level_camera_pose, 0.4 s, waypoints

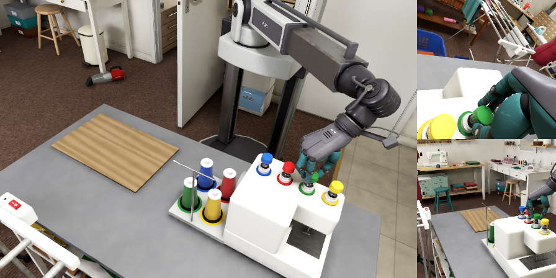R 290 524 489, 1 100 -2, -96 0 -28, 22, tips 14 25 122, 23 62 123, 6 62 123, -8 28 64, -17 31 56. Base. Camera 798, 4 65 76, 100 -6 0
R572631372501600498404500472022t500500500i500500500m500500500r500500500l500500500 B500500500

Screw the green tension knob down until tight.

R572631372501600499405501532007t503513496i499494499m501494498r500500499l500500501
